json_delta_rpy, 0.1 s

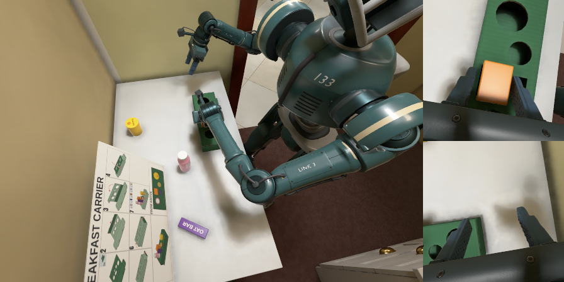R 329 -439 175, 42 -4 -90, -12 -99 -1, 68. L 341 -200 84, -10 -52 -85, -99 17 1, 51. Base. Camera 511 305 791, -19 -47 -86, -93 36 1

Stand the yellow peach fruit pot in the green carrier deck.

{"right": {"position": {"x": 13.8, "y": 16.3, "z": -0.8}, "rotation": {"roll": 0.2, "pitch": -0.1, "yaw": 2.6}, "grip": 0.75}, "left": {"position": {"x": 2.2, "y": 9.2, "z": 14.5}, "rotation": {"roll": 0.3, "pitch": 0.2, "yaw": 0.8}}}
